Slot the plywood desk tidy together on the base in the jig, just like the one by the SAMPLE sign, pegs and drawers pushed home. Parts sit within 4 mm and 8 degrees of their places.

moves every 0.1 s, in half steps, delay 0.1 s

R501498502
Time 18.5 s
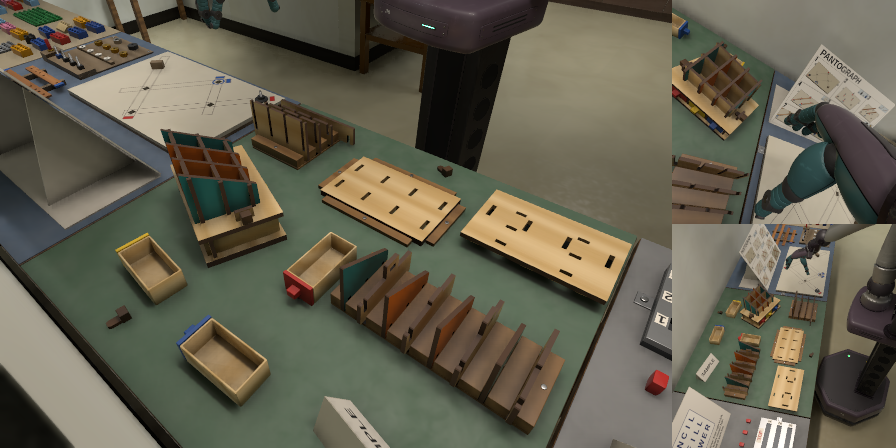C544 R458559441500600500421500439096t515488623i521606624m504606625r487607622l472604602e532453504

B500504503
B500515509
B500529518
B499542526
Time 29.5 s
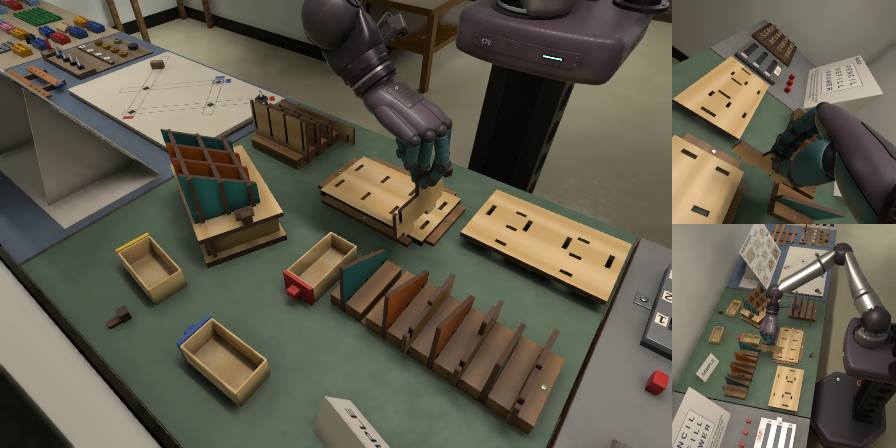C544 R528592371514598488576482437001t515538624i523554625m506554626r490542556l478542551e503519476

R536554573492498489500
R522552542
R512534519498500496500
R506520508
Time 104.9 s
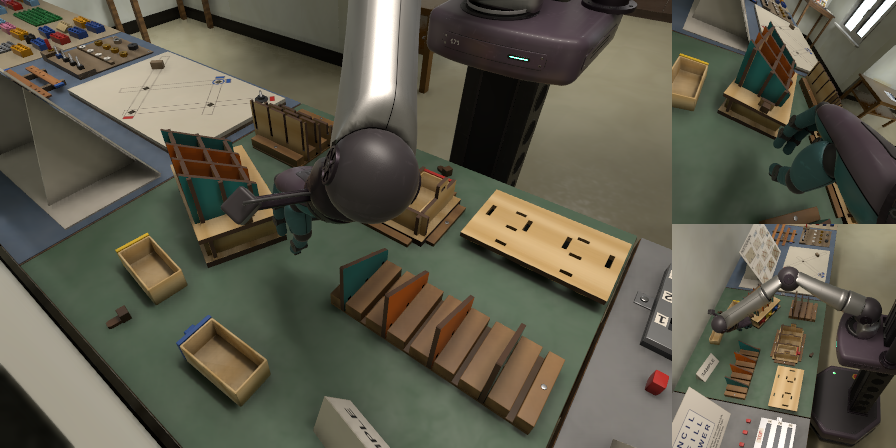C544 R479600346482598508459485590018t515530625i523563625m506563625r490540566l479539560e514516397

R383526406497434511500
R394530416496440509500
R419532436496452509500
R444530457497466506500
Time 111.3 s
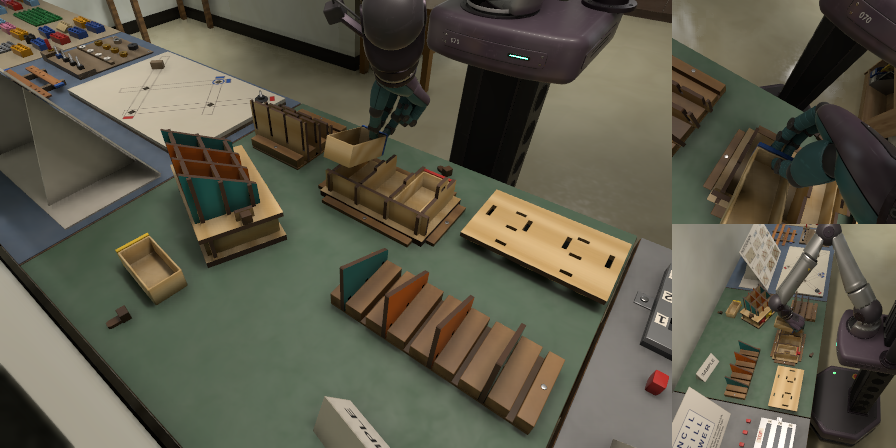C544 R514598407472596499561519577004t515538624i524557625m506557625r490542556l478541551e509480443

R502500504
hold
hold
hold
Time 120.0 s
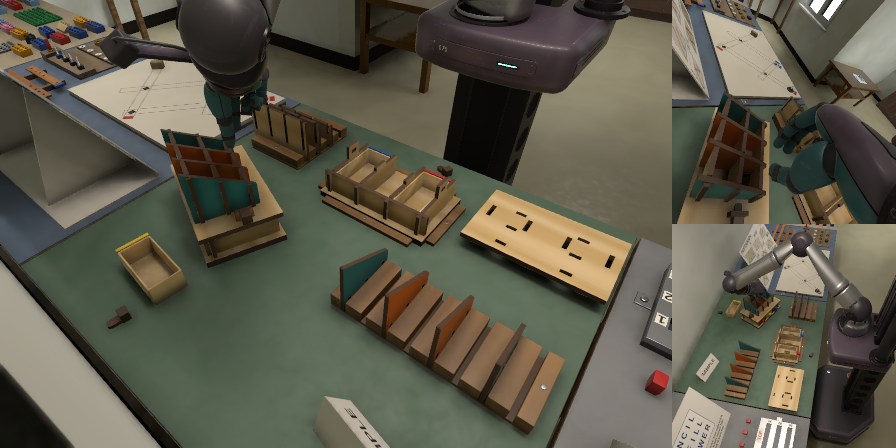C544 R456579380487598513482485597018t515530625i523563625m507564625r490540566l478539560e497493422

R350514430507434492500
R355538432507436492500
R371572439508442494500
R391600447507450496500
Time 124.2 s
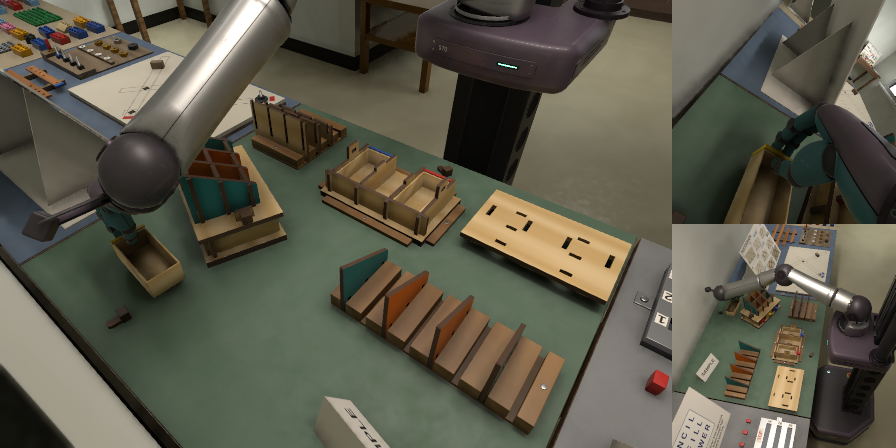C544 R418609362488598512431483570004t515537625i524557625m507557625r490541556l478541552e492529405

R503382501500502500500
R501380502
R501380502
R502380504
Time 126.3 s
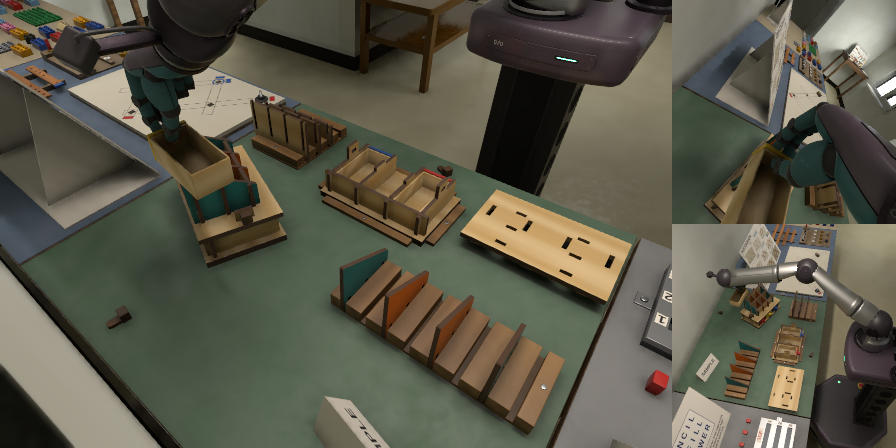C544 R448570367488598513431483571004t515538625i523557625m506557625r490543556l478542551e521507415

B449543501
B451541501
B455538501
B460533501
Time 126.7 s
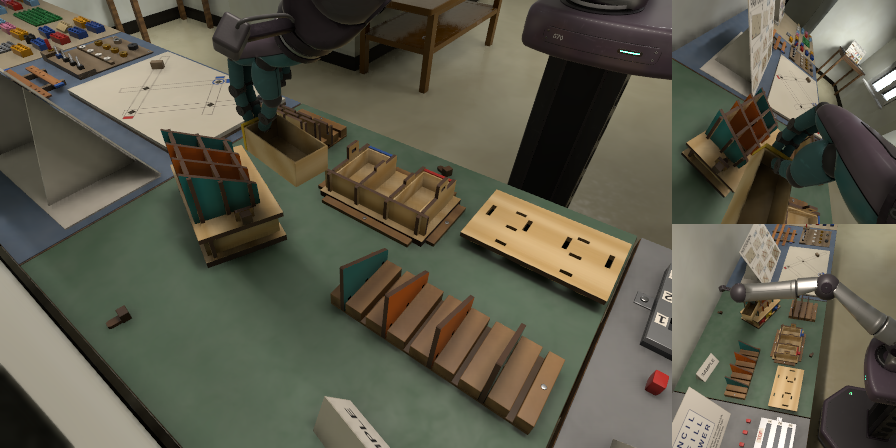C544 R476569371488598513431482570004t515538625i523557625m506557625r490543556l478542551e549508419

Rt500513496 B467528500
B475521500
B483514500
B492506501
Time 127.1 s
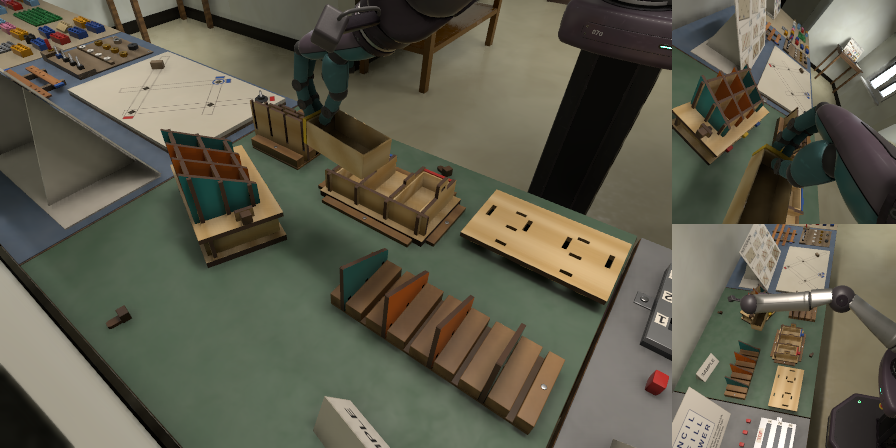C544 R493569374488598513431482570004t515537625i523557625m506557625r490543556l478542551e568508423

hold
hold
hold
hold
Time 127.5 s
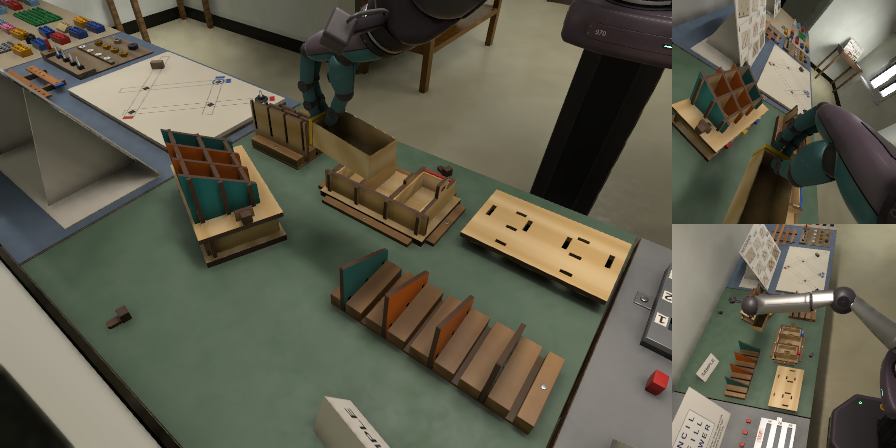C544 R494570374488598513431482570004t515537625i523557625m506557625r490543556l478542551e570508423

hold
hold
hold
R508502507499510498500t501514495
R515506515497520495500
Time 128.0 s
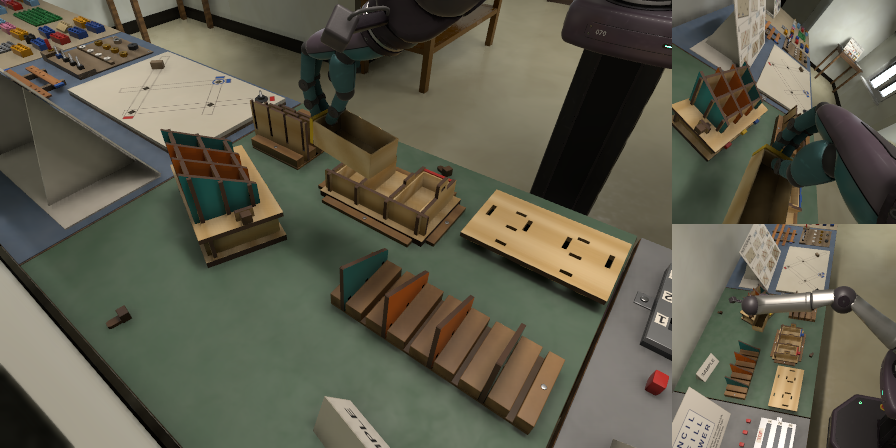C544 R494570375488598513431483570004t515537625i523557625m506557625r490543556l478542551e570508423

R526516527495538491500
R536522538492554489500
R545530546490568485500
R552536552486578482500
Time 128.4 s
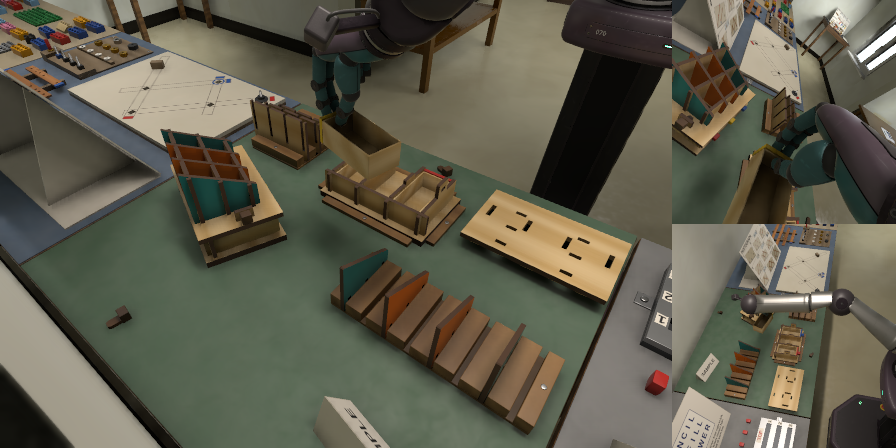C544 R498572379495599511447488584004t515538625i523557625m506557625r490543556l478542551e570510422

R555540557484584483500
R559542560481586485500
R559544561480586488500
R562546562478586489500
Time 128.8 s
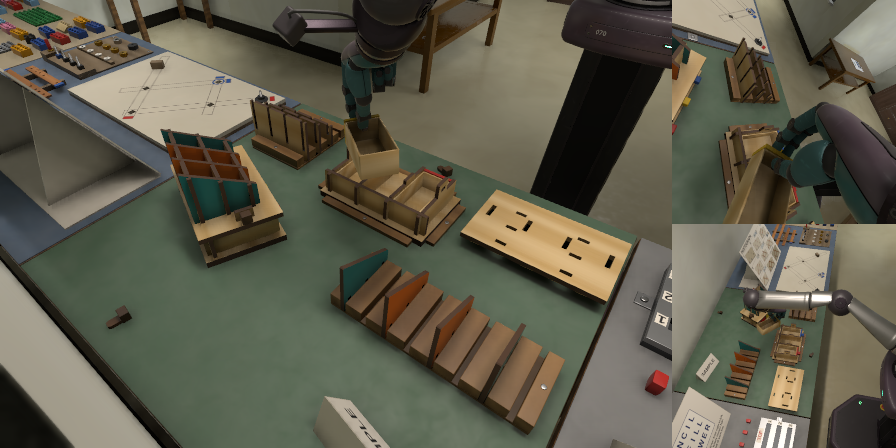C544 R507579387506600502488499599004t515538625i523557625m506557625r490543556l478542551e566515425

R562550562477586492500
R562554562477586494500
R560556559478582496500
R557558552478574498500
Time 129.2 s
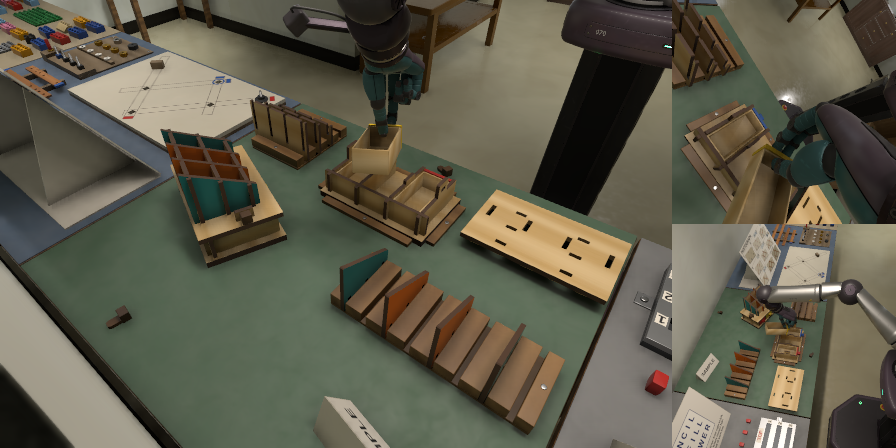C544 R515586394507599488529509595004t515538625i523557625m506557625r490543556l478542551e560514440

R545554538484558499500
R532548526488540499500
R519532515
R511518508497510499500
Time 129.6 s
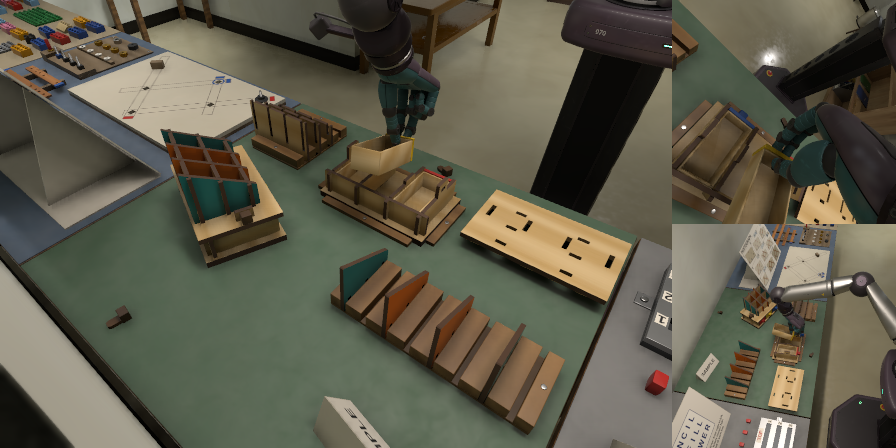C544 R523596401501597477561518577004t515538625i523557625m506557625r490543556l478542551e557513456

hold
R503500501
hold
hold
hold
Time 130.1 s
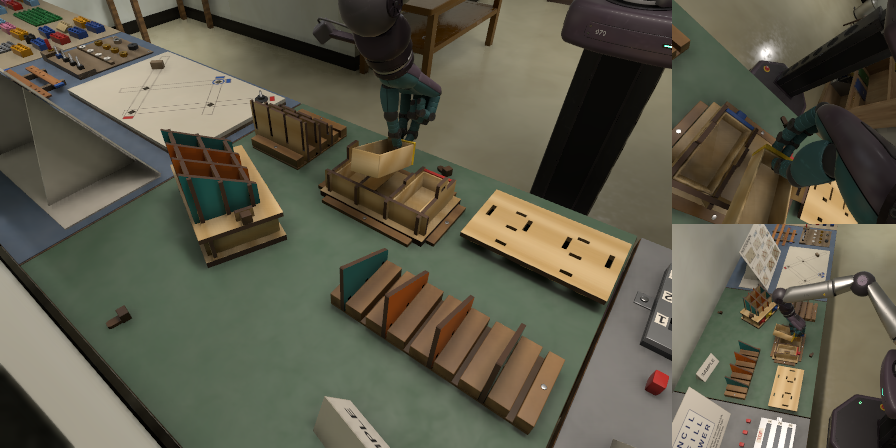C544 R523598401501597476563518576004t515538625i523557625m506557625r490543556l478542551e557514458

hold
hold
R504498498
hold
hold
R503498501
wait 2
R500504500502500499500
R499510498505500497500
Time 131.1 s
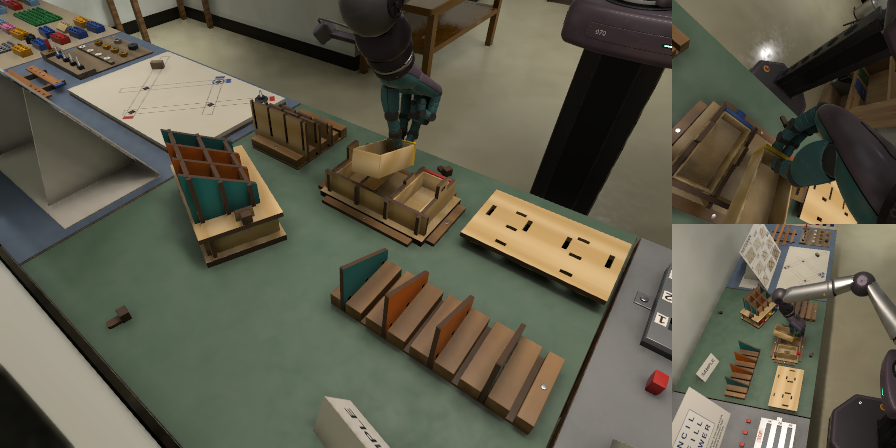C544 R523598401501597476563518576004t515538625i523557625m506557625r490543556l478542551e557514458

R499514498
R498514501
R497512506
R495508507502502504500
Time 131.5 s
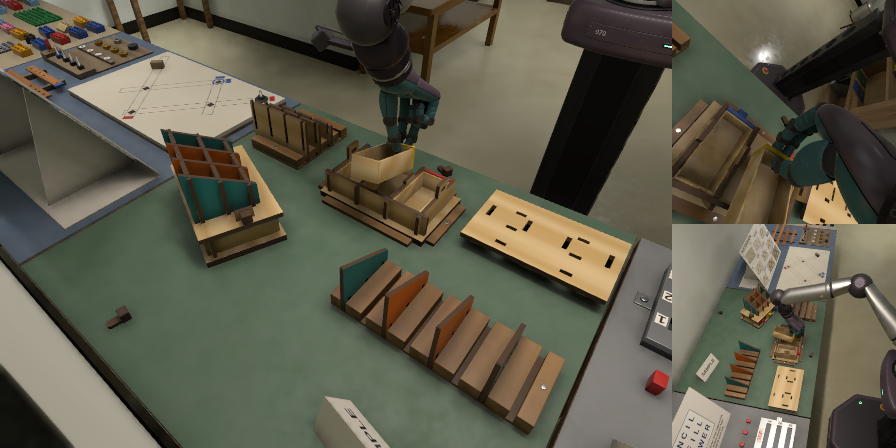C544 R523600401502598478563516576004t515538625i523557625m506557625r490543556l478542551e556516456

R497506504506502508500
R502506499510504515500
R508508494513502516500
R510508493513502516500
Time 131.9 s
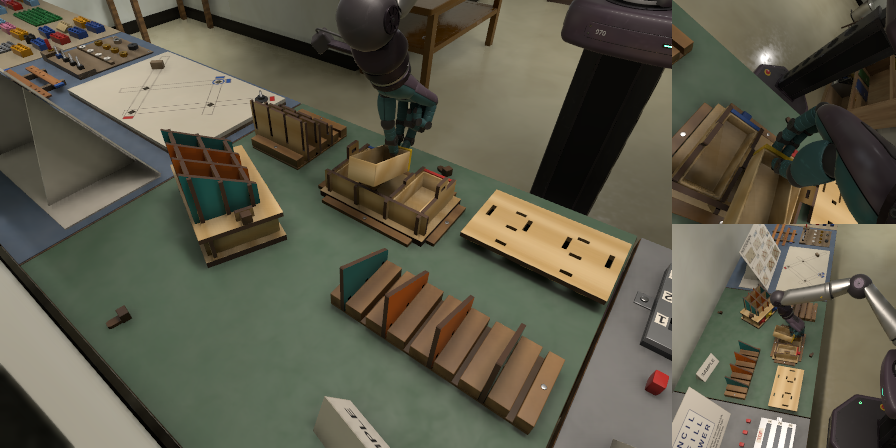C544 R522601402499598481563516576004t515538625i523557625m506557625r490543556l478542551e556516455

R509508495
hold
hold
hold
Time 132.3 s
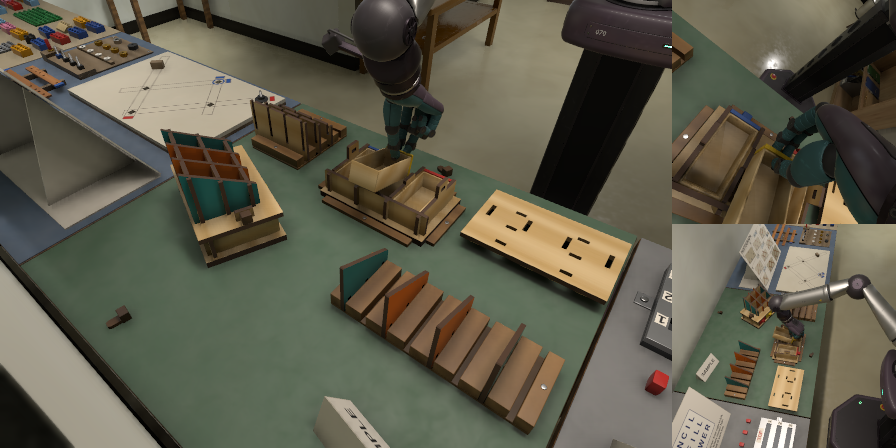C544 R523603401492599487563516576004t515538625i523557625m506557625r490543556l478542551e557515452

hold
R513504511501500502500
R526510523502500504500
R535512536504502503500
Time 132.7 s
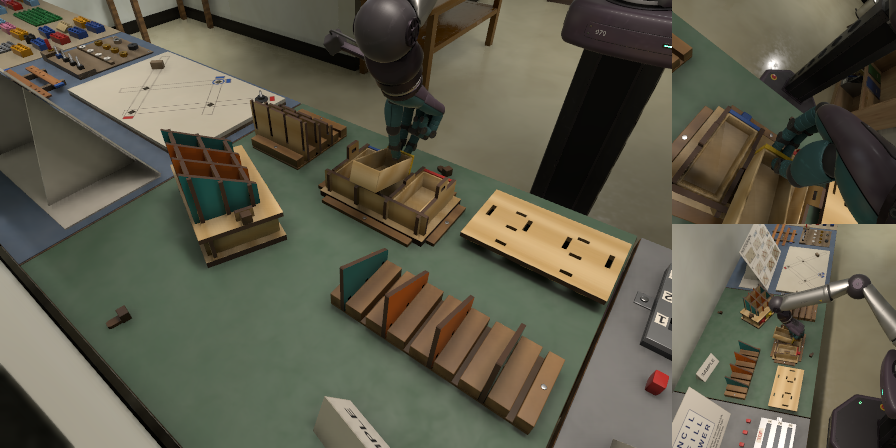C544 R524603401491599487563516576004t515538625i523557625m506557625r490543556l478542551e557515453

R538514541504502500500
R529520534511500492500
R517526520519500485500
R504534503526500477500
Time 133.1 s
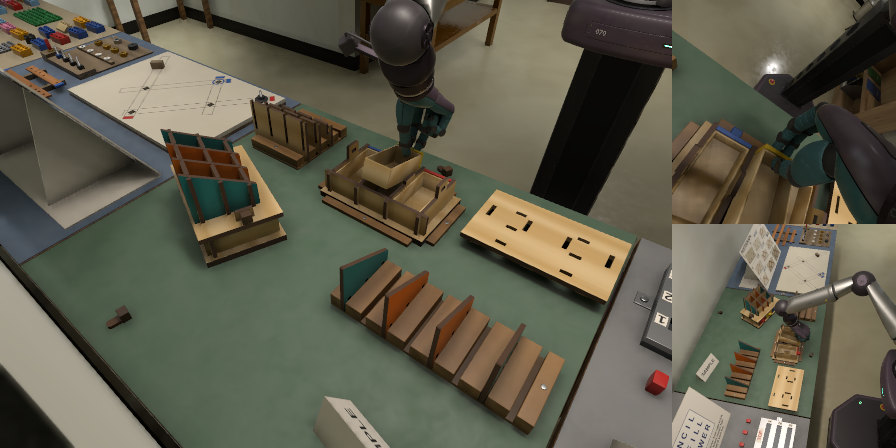C544 R529606407492599491563512576004t515538625i523557625m506557625r490543556l478542551e557512457

R495536491530500475500
R493530486526500480500
R493520486518500486500t501511496i499495498m500496498
Rt500504499i500498500m500499500
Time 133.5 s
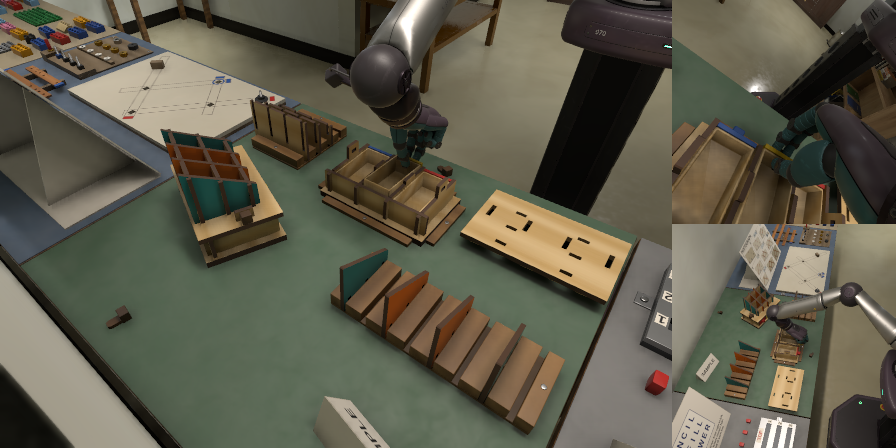C544 R528611407505600505564493577004t515538625i523557625m506557625r490543556l478542551e556523446

R498504496t500499500i500501500m500501500
Rt500497500i500503500m500503500
Rt500495500i500505500m500505500
Rt500493500i500507500m500506500r500498504l501498502
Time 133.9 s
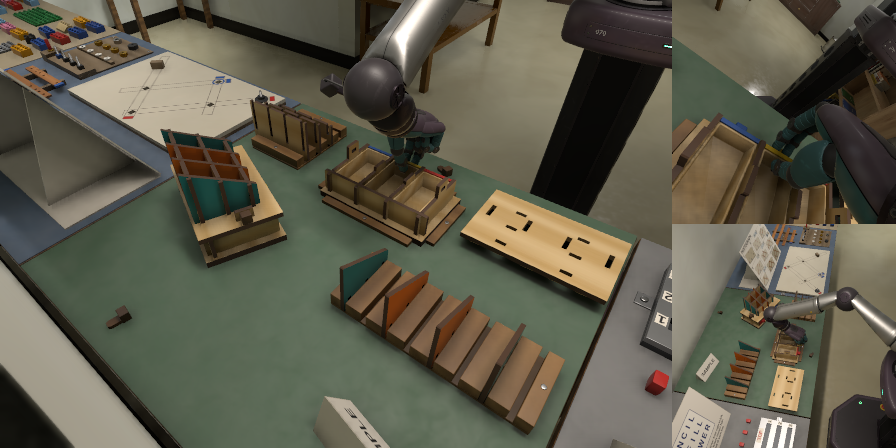C544 R528612406507599508564489576009t515535625i523559625m507559625r490543556l478542551e557527442

Rt500495500i500503500m500503500l501498505
Rt500498500r500498507l500499504
Rr500500504l500499503
Rr500500504l500500502
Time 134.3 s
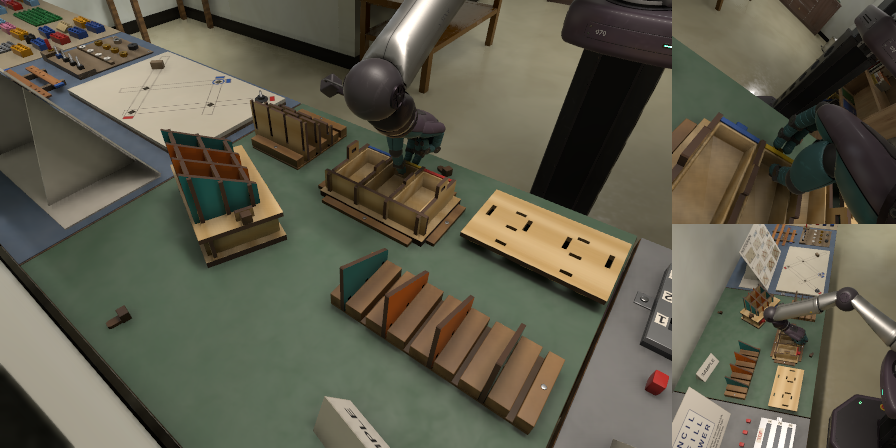C544 R528612406507599508564490576018t515530625i523563625m507564625r490541562l478540555e557527442

Rr500500502
Rr500500502l500500502
Rr500500502
Rl500500502
Rr500499501
R501496502t500498499i500502500m500502500l501500501
R503482501
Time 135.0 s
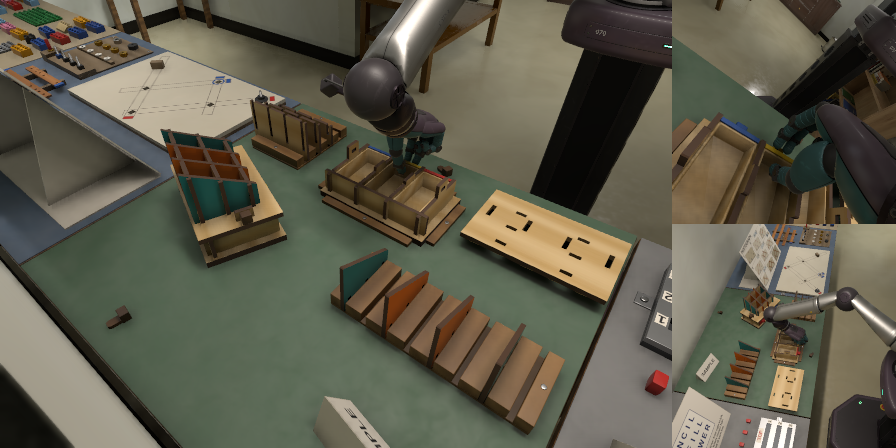C544 R528612406507599508564490576018t515530625i523563625m507564625r490540566l478539559e557527442

R508464498497500504500
R534452487488500511500
R567448473476500519500
R606452460464500530500
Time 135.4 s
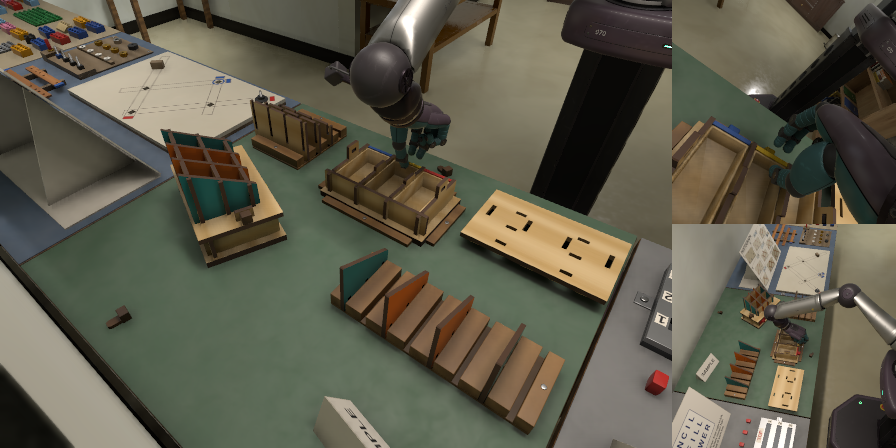C544 R530608405504600505564494577022t515528624i523565625m507565625r490540566l479539559e557523444

R636460449454500538500
R657472442447500541500
R668482436442498544500
R671494435440498545500
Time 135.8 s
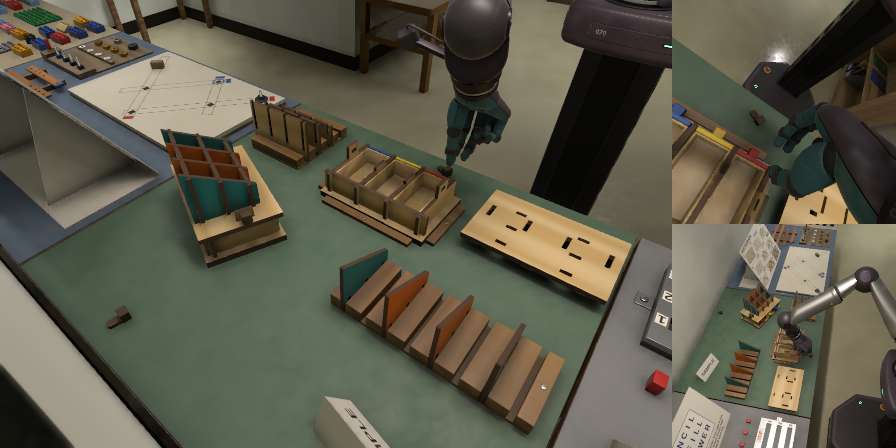C544 R546602397486598485562521575022t514528624i523565625m507565625r490540566l479539559e560505456

R671502435440498545500
R666516437442498544500
R654526441446498540500
R623534455458498527500
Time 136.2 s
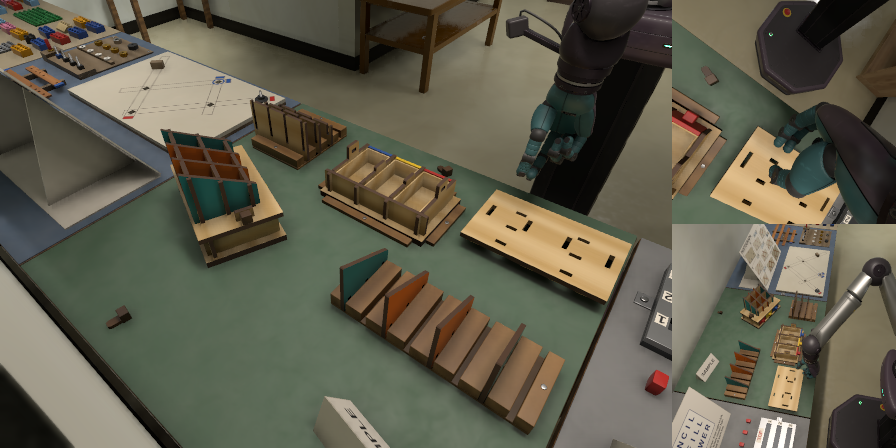C544 R574602384458578453548562561022t514528624i523565625m507565625r490540566l479539559e569489455

R588536469470498516500
R551528485481498508500
hold
hold
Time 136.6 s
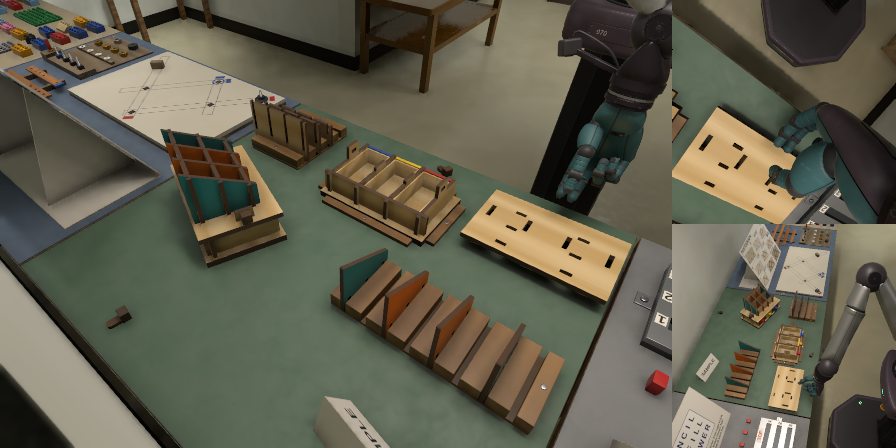C544 R587607378451565441541576550022t514528624i523565625m507565625r490540566l479539559e577484441

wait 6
R499498503
hold
hold
hold
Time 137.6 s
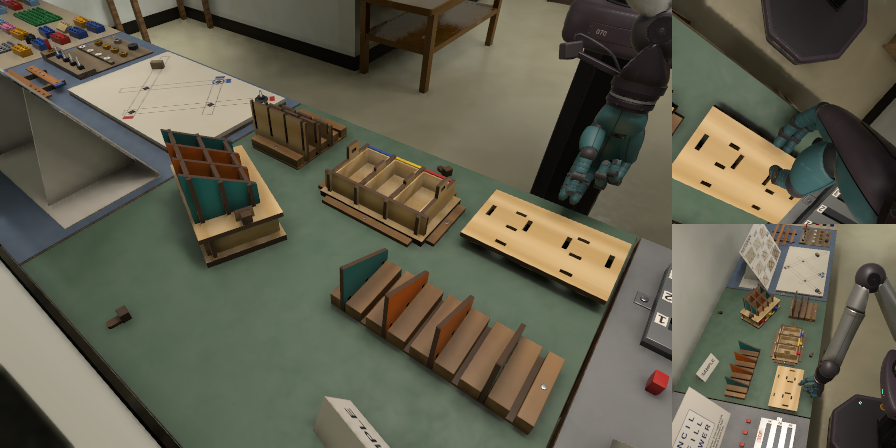C544 R587607378452564440541577550022t514528624i523565625m507565625r490540566l479539559e577484440

R500516500502500499500
R497534499504500498500
R496552497505500497500
R493558495
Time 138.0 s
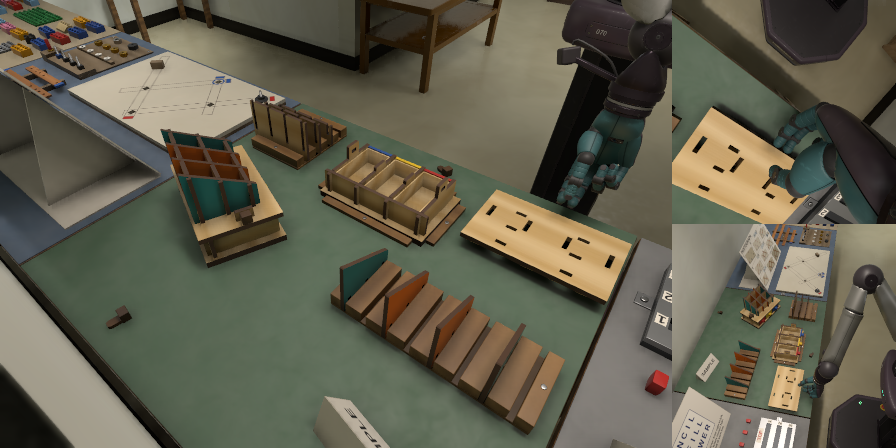C544 R587610378452565441541576550022t514528624i523565625m507565625r490540566l479539559e576485439

R487546484
R481530476498500501500
R478512475493500504500
R483502480487500509500
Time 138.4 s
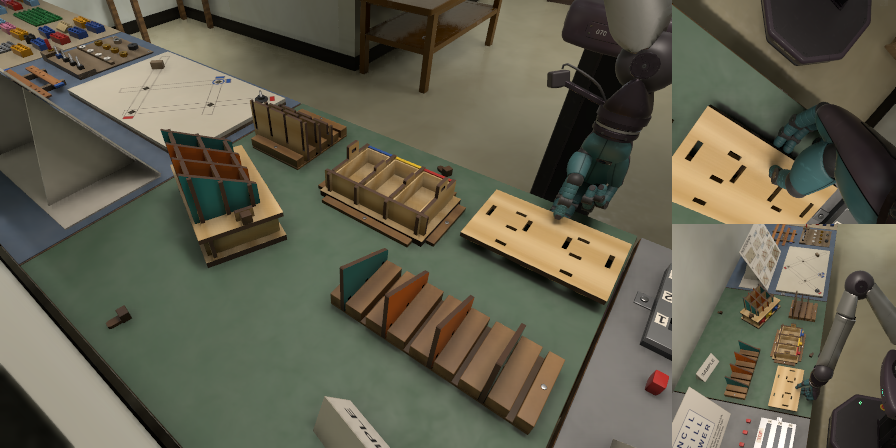C544 R585617375452566442542575551022t514528624i523565625m507565625r490540566l479539559e573492434

R489494492476500519500e498506496
R498488501468498528500e486520503
R504484507458498536500
R508480507449500540500
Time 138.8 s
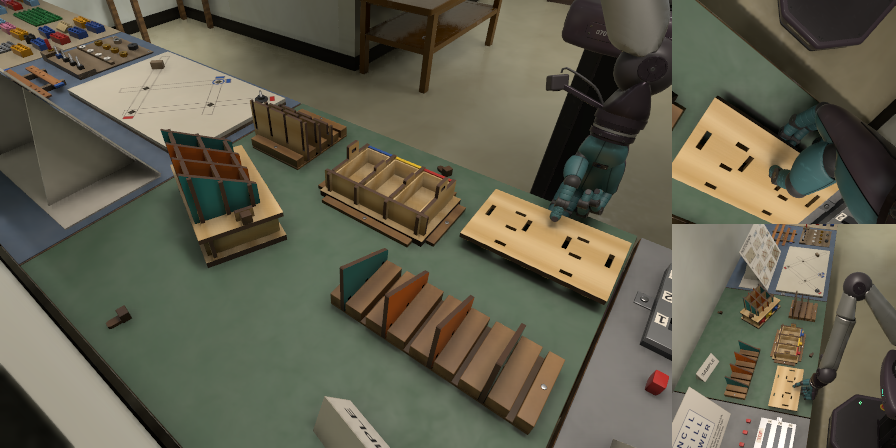C544 R583617373446553435532585542022t514528624i523565625m507566625r490540566l479539559e573493433

R512478505449500536500
R511480503457500530500t501503501m500496500
R508484503472500519500t501504501m500495500
Rt500505500m500497500
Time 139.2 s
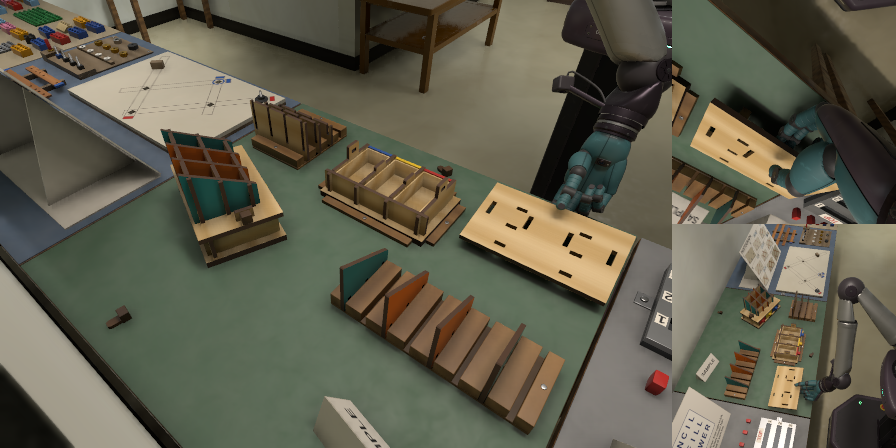C544 R583613374439524425515597519021t515529624i523565625m507565626r490540566l479539559e566505434

Rt500506500m500501500
Rt500505500
Rt500504500
Rt500505500
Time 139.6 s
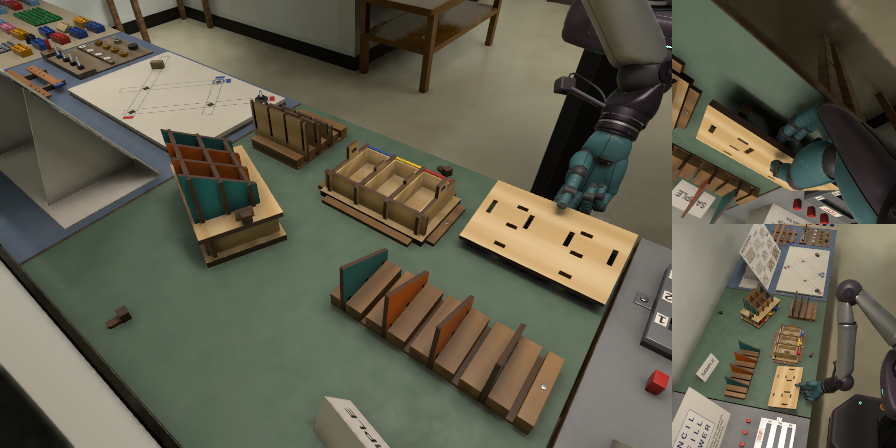C544 R584612374438519424512598515015t515536625i523565625m507565626r490540566l479539559e565508434

Rt500505500
Rt500505500
Rt500501499m499497499
Rt500506497i500496499m499495498r500500499l500500499
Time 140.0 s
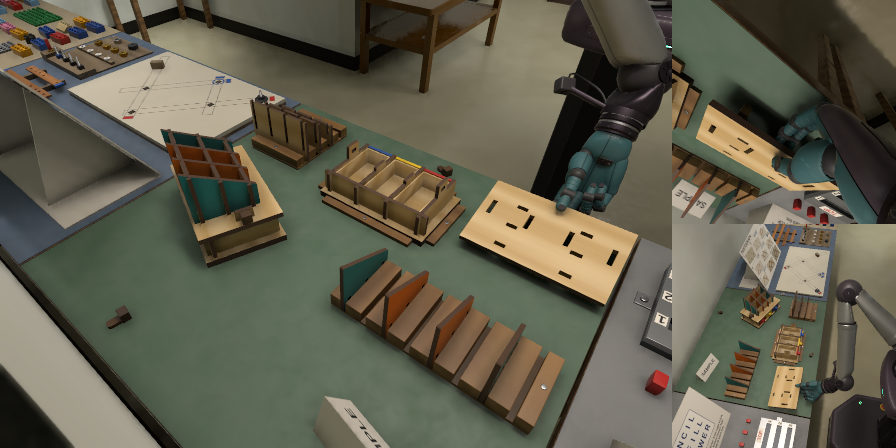C544 R584612374438519424512598515009t515541625i523565625m507565626r490540566l479539559e565508434

Rt501512495i499493498m499491497r500500497l500500497
Rt502518492i499490497m500489495
Rr500500497l501500497
Rr500500497l501501498
Rl501501498
